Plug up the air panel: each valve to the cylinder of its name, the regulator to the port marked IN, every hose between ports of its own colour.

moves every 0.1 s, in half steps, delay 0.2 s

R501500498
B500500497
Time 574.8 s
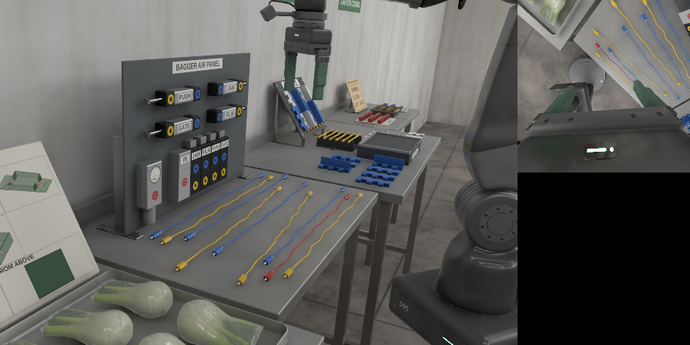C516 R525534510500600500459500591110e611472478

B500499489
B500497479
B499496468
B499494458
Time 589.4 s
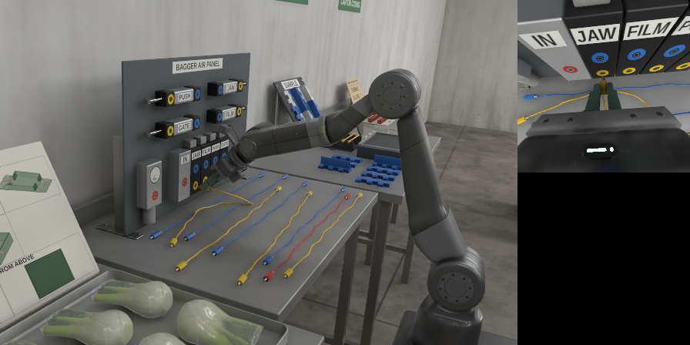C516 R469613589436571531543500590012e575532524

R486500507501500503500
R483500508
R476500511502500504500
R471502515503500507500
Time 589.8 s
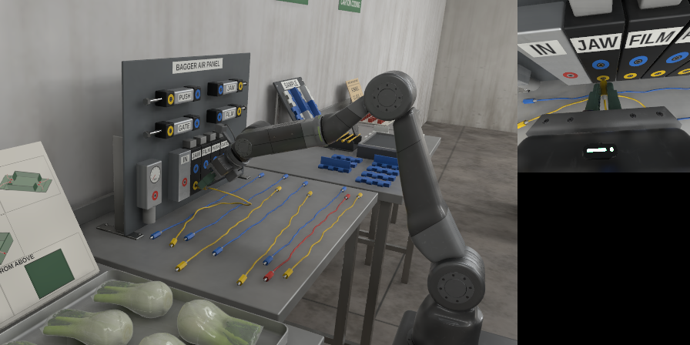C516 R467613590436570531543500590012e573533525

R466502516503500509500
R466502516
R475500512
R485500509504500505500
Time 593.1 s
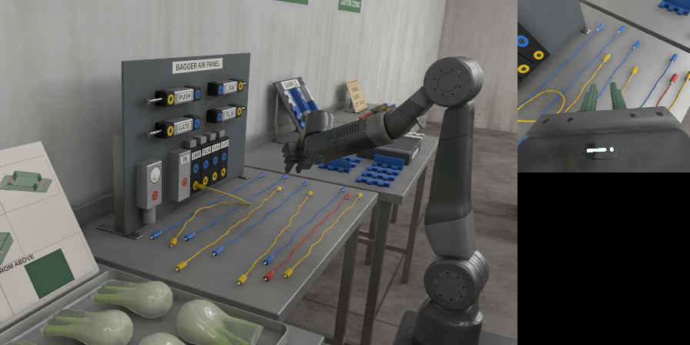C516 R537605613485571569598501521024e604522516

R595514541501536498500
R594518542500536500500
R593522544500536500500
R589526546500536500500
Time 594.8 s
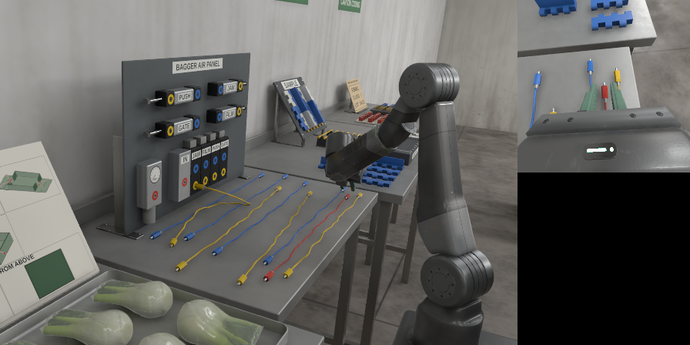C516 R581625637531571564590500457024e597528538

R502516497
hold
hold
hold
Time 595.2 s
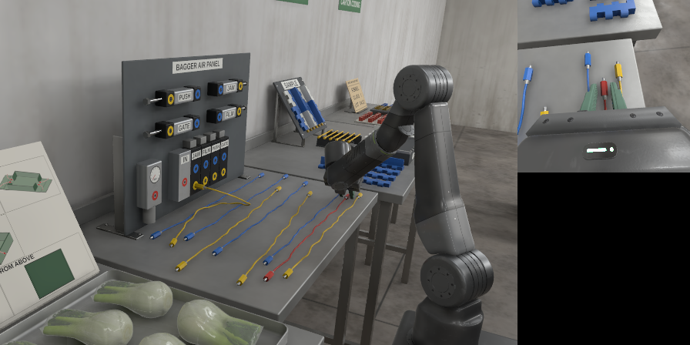C516 R581630637530571564590500457024e596529540

R498498499500500500476
hold
hold
hold
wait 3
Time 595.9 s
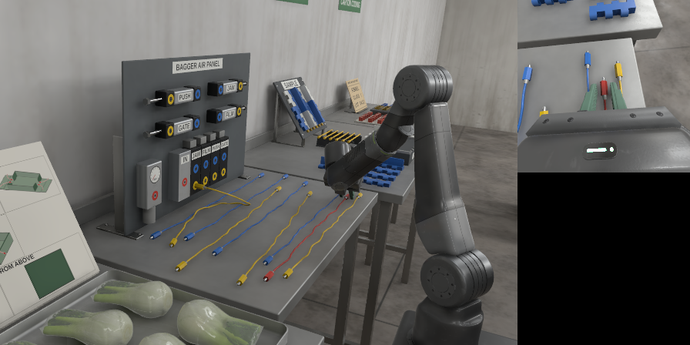C516 R580630637531571564590500457024e595529540

hold
R501498498
hold
R498486496500496500500
R493466493500492500500
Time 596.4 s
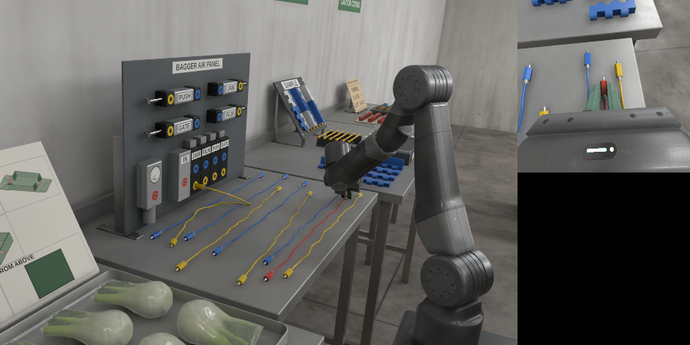C516 R580630637531571564590500457012e596529540

R473454480500484500500
R443456463500474500500
R423462450502468501500
R413470443502464501500
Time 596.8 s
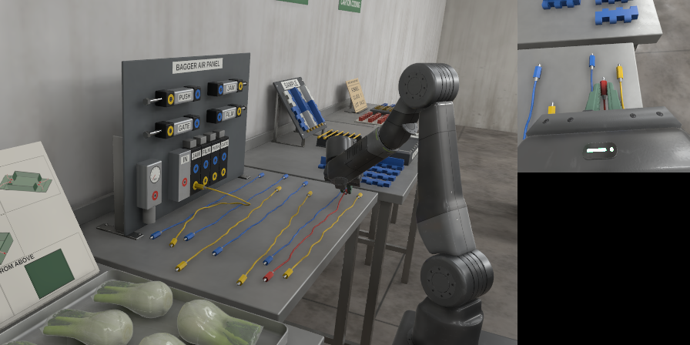C516 R576623634525571566594500465012e599526532

R410476444500464500500
R408480443500464500500
R408482443500464500500
R407484444500464500500
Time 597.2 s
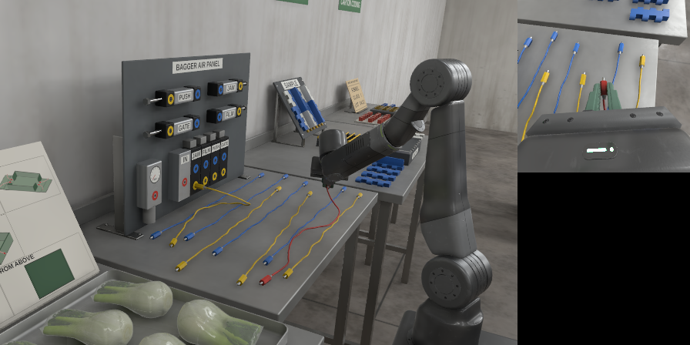C516 R557617622507570571600500491012e600524523

R407484444499464502500
R407484444499462502500
R407484444500462500500
R406484443500464500500
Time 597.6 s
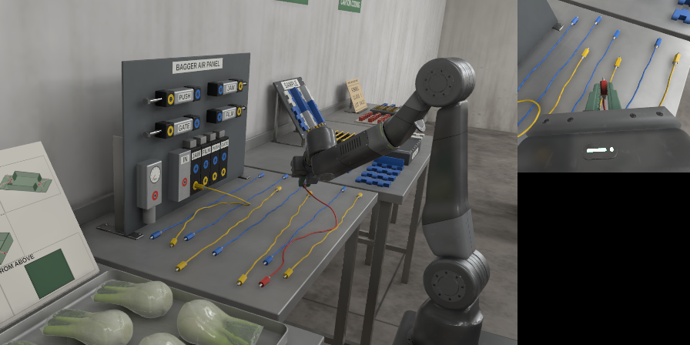C516 R534613609485570569598500522012e600523518

R406484443499464502500
R407484444499464502500
R410486444500464500500
R408486443500462500500
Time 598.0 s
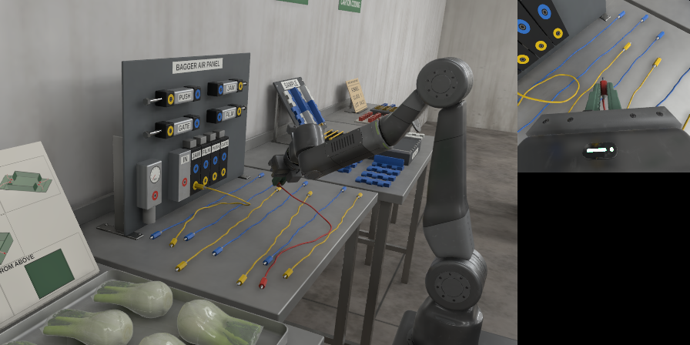C516 R516610598469570564590500544012e598523516

R407484444500462500500
R407484444500464500500
R407486444499464502500
R406488446499464502500
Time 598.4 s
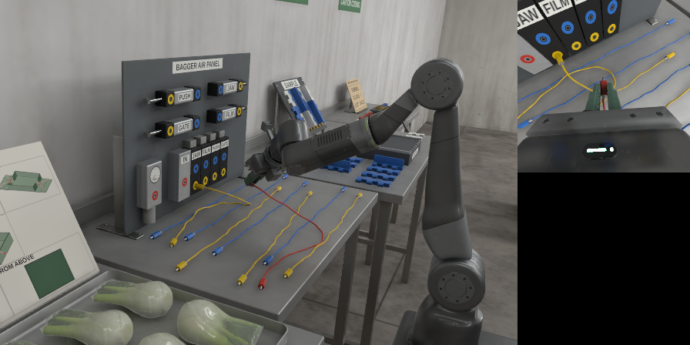C516 R495607586453571553574499567012e592524515

R409492453500466500500
R413496462500468500500
R427500476500472500500
R449506498500480500500
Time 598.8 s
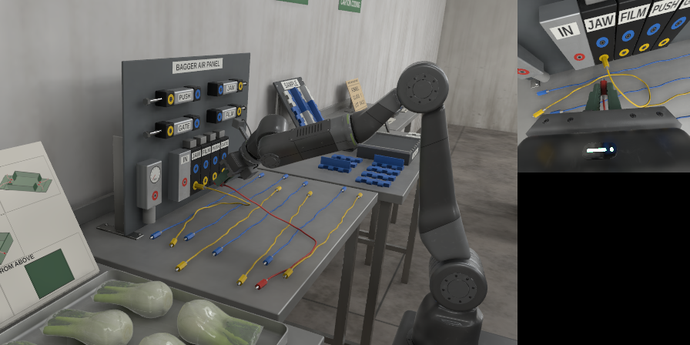C516 R475606575441571539555500584012e583527515

R474506507499488502500
R491502506
hold
hold
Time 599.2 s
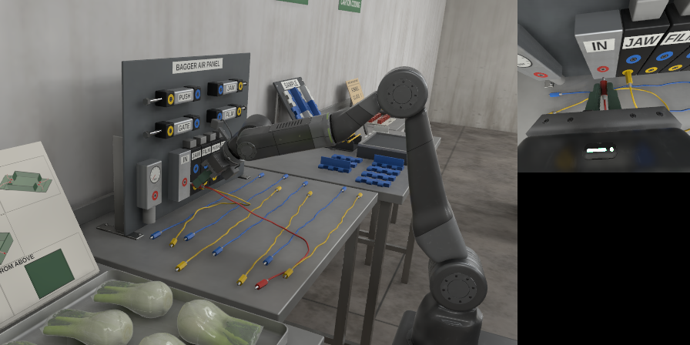C516 R465607575436571530543500590012e578530517

hold
hold
R503498499
R504498501
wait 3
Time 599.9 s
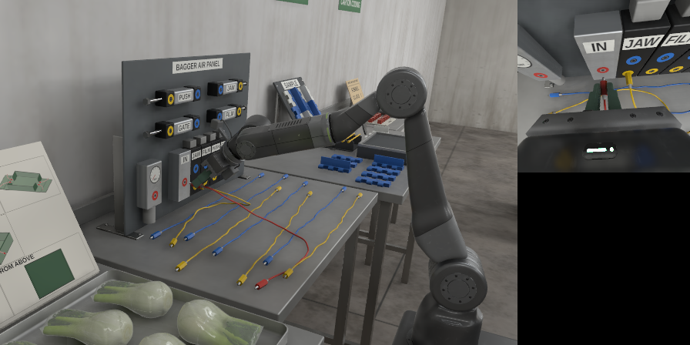C516 R465607575436571530543500590012e578530518

R493498503
R487498506500498500500
R484498506
R487498506500498500500
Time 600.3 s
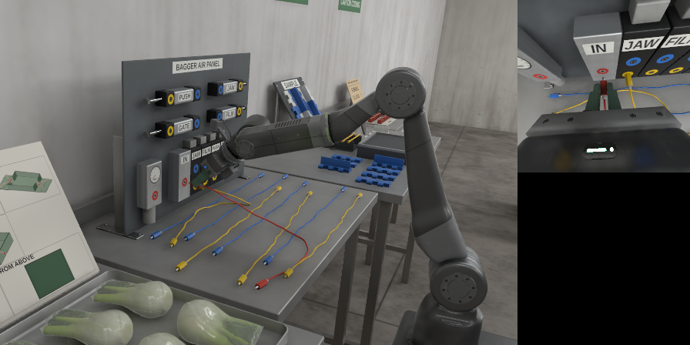C516 R463607576436571530542500591012e576530518

R486498507
R486500507
R482500510502500504500
R476500511
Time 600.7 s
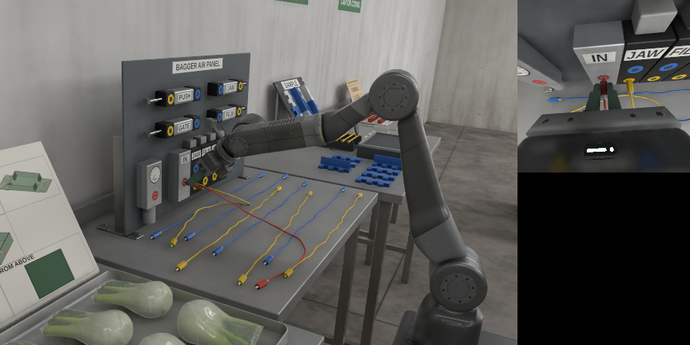C516 R461607577436571529542500591012e574532519

R471502515503500507500
R465502518503500509500
hold
hold
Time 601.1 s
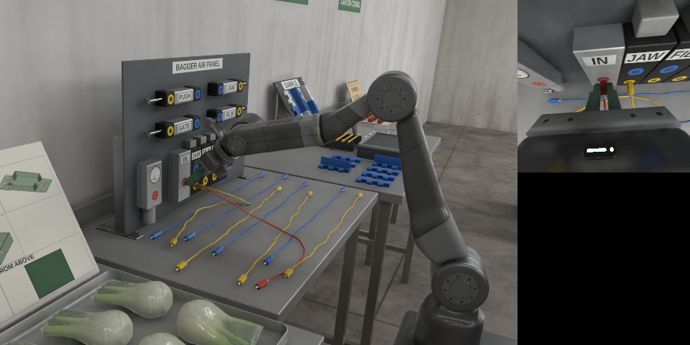C516 R459607578435570529542501591012e572533520

R483500508504500505500
R493500503501500503500
R500498500502500501500
R506498499500500500500
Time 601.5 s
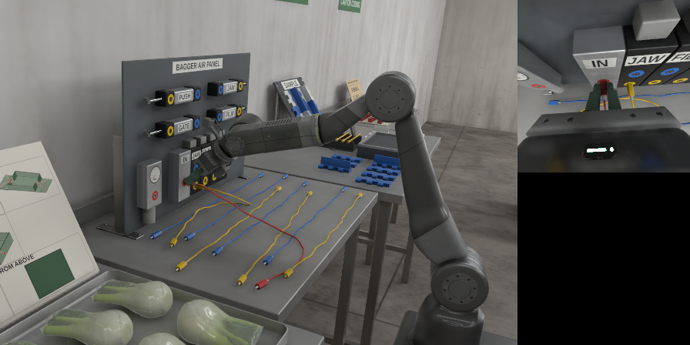C516 R459607578436571529542501591012e572532520

hold
hold
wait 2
R504498498500500500512
hold
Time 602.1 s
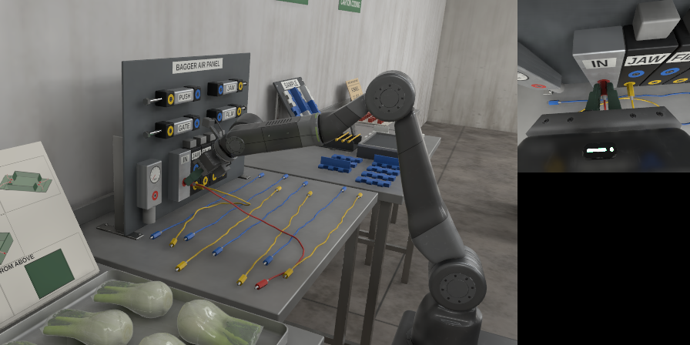C516 R459607578436571529542501591012e573532520

hold
hold
R511490498500504500500
R526476493500512500500
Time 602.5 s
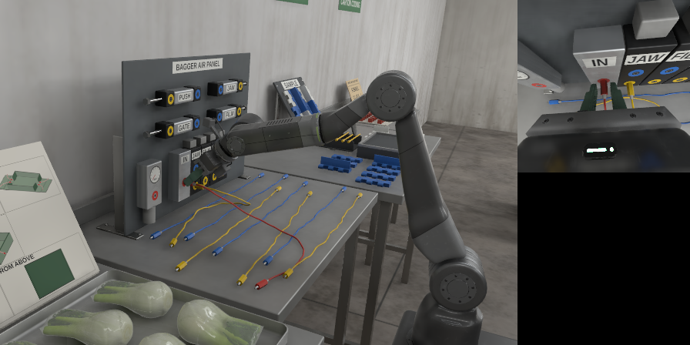C516 R460607577436571529542501591024e573532519

R546464499500522500500
R563460517500530500500
R569466538500534500500
R569476555500538500500
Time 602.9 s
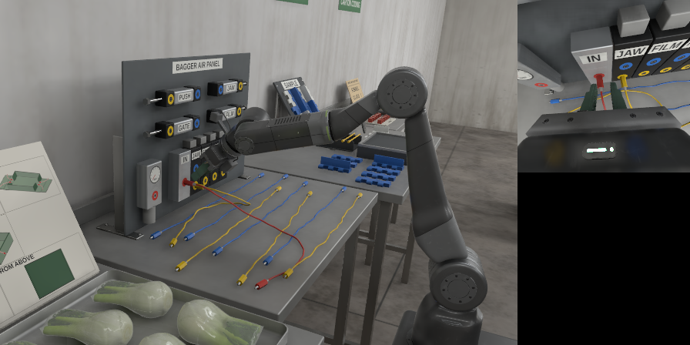C516 R468600578441571539555501583024e581528517

R567488563501538498500
R566494567501538498500
R562500569500538500500
R561506571500538500500
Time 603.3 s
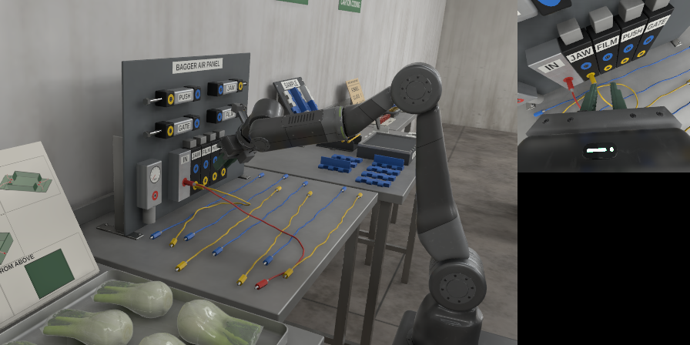C516 R483597591454571553576500565024e585527517

R558512572500538500500
R557516570502538501500
R557518570503538499500
R557520570501538498500
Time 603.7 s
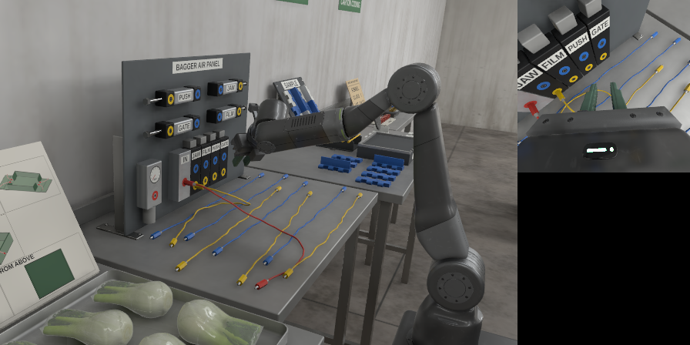C516 R496600607471571564591501541024e584528522

R557522570500538500500
R555522569500538500500
R555524569500538500500
R555526569500538500500
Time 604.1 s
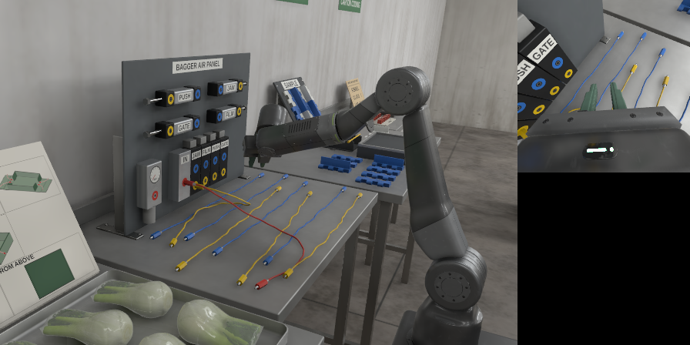C516 R508605622491571570599500513024e580531529

R553530568501538498500
R550534566503538499500
R543542559502536501500
R536550547500534500500
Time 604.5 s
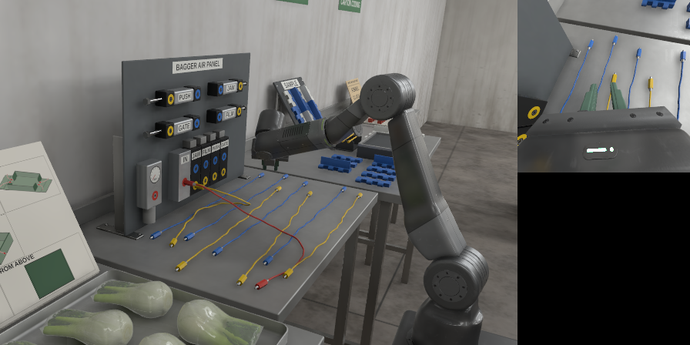C516 R519612638511571570599500484024e574537538

R526548534501528498500
R514538519501520498500
R507524507502512501500
hold
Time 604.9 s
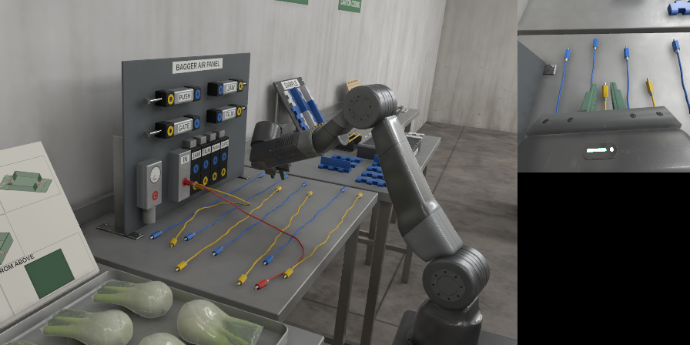C516 R525622646526571566593500464024e567544547

R501500498500502500500
hold
hold
R499514497
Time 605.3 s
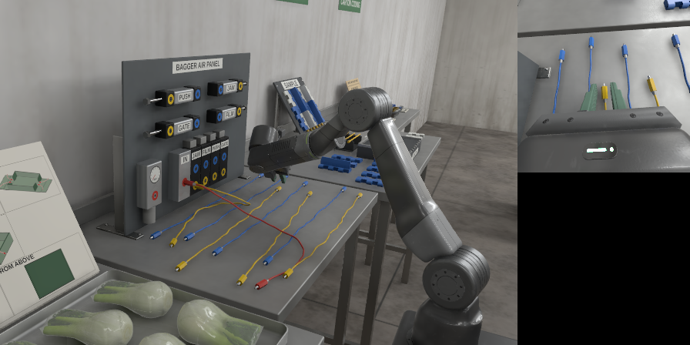C516 R525623646528571565592500461024e566545548

R499528497
R499532497
R501524496
R502512497
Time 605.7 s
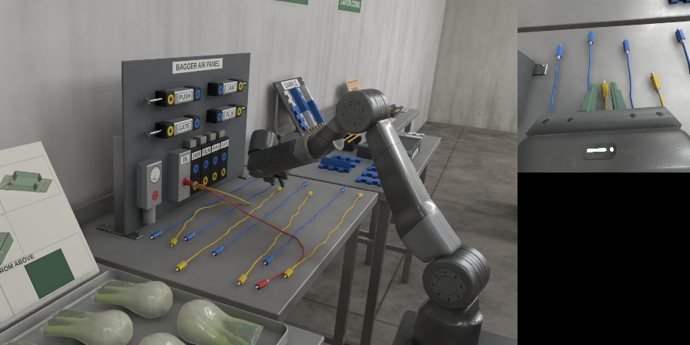C516 R525629646528571565592500461024e565546549

R501504498
hold
hold
R501498498500500500476
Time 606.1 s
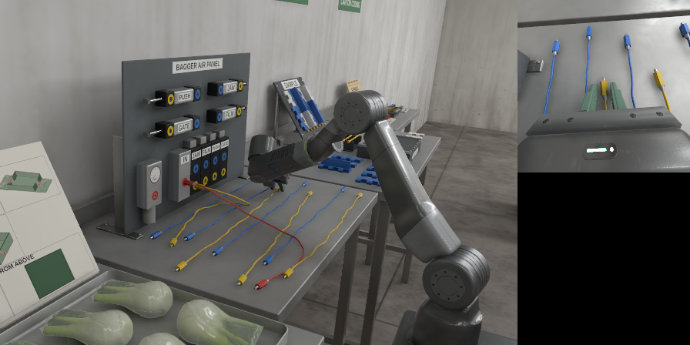C516 R525631646528571565592500461024e564547549

hold
hold
hold
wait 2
R501494498500498500500
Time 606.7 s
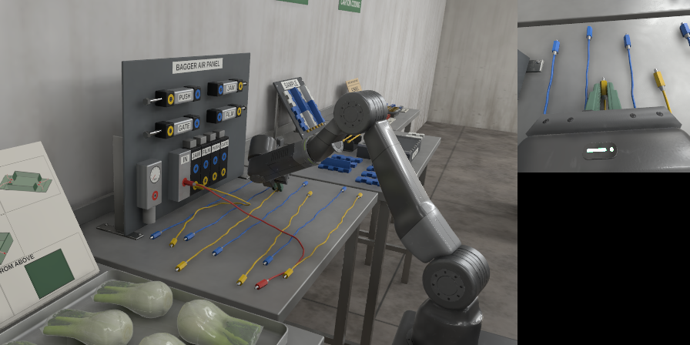C516 R525631646528571565592500461012e564547549

R502476497500492500500
R505454492500484500500
R511438479500474500500
R516434465500466500500
R517436452502464501500
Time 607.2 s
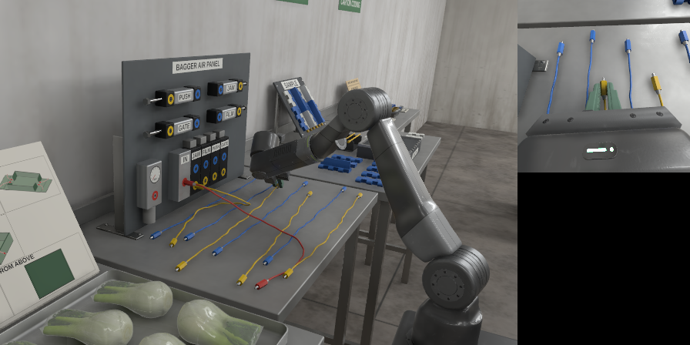C516 R525624645522571567595500470012e570541545

R514440442499464502500
R507446435499462502500
R498450430500462500500
R486458426500464500500
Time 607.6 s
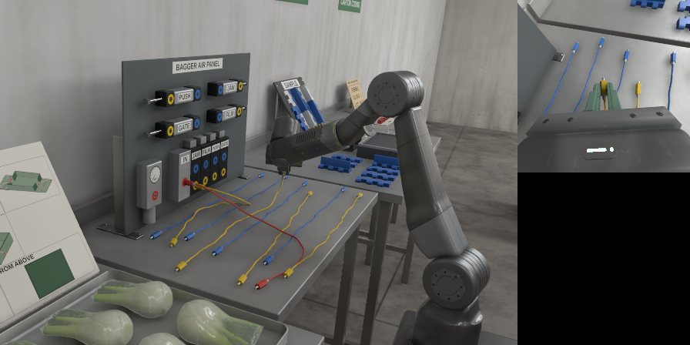C516 R528611634502571571600500497012e586529532

R476466427498464499500
R465476429500462500500
R455484430500462500500
R444492435500462500500
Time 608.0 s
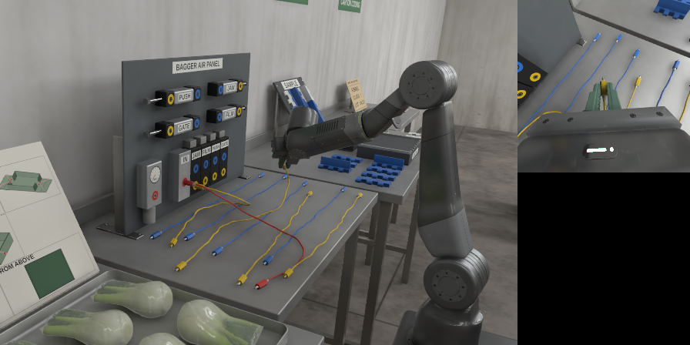C516 R524603619483571569597500525012e596524521

R437500442500462500500
R432508451499462502500
R426514459499462502500
R424518467500464500500
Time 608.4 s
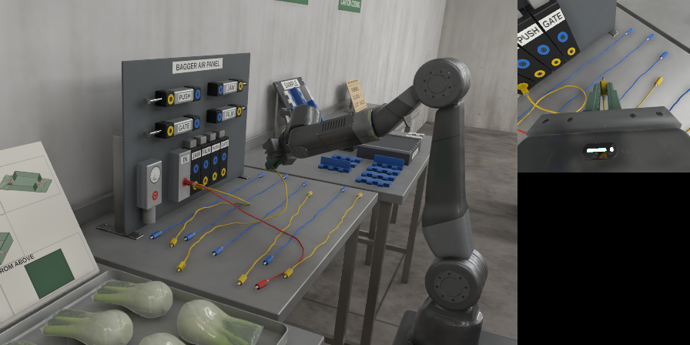C516 R511602605464570561586500551012e597524517

R424522474500464500500
R424524481500462500500
R424526489500462500500
R428528496500464500500
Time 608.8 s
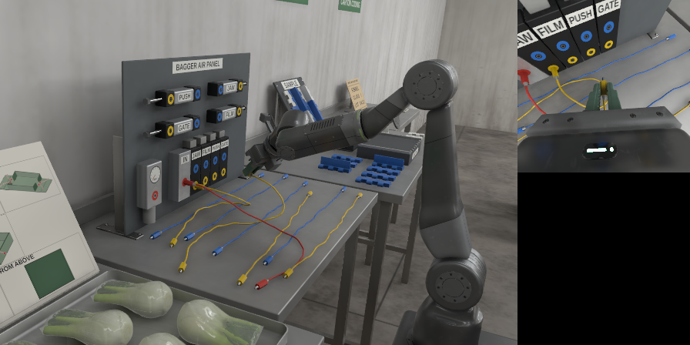C516 R492607599447571547566500575012e589526520

R438526500500468500500
R453518505500476500500
R471510508500484500500
R488504504500492500500
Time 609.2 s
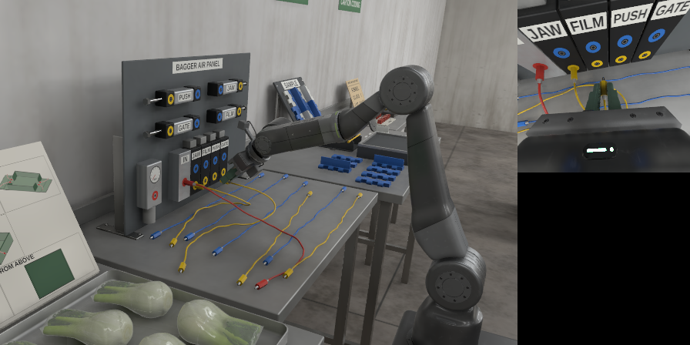C516 R479612599438571534548500588012e579531526

hold
hold
R495498504500498500500
R487498508
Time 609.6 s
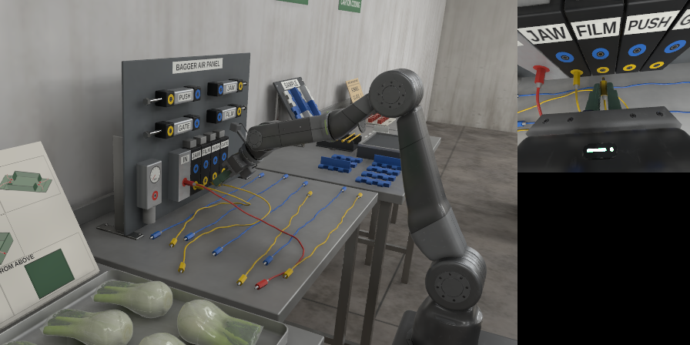C516 R477613600436571531544500590012e578531528

R485500509502498501500
R487498506
R487498506
R485498505499500502500
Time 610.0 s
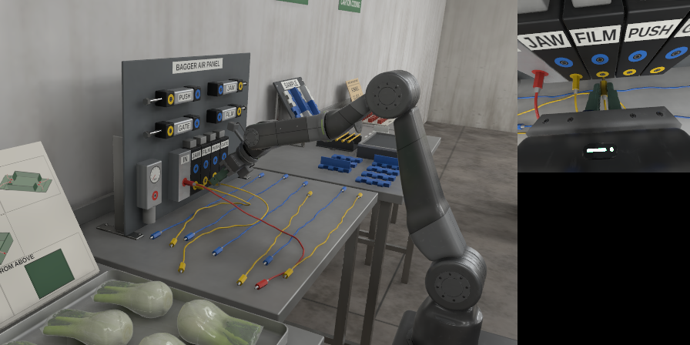C516 R474613601436570530542499591012e576533529

R483498508501500503500
R478500512504500505500
R472500513505500508500
R471500515
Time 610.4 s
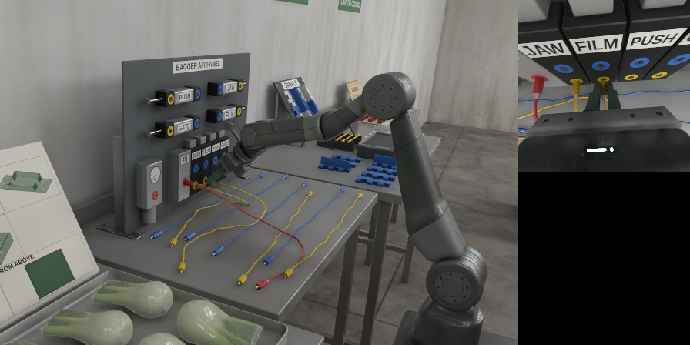C516 R471613602435570530542500591012e574534530

hold
hold
R483500508504500505500
R492500505502500504500
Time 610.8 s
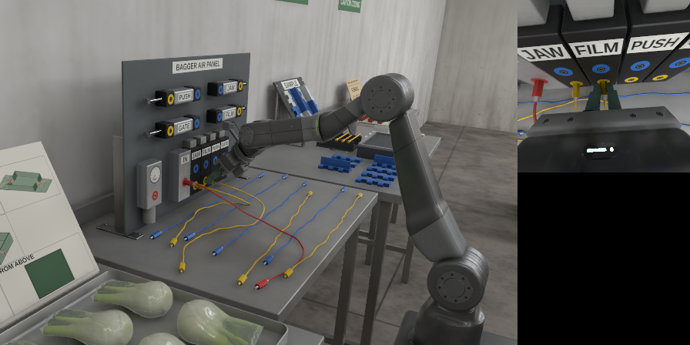C516 R471613602436571530542500591012e573535531

R499498502502500501500
R503498499500500500500
R504498498
hold
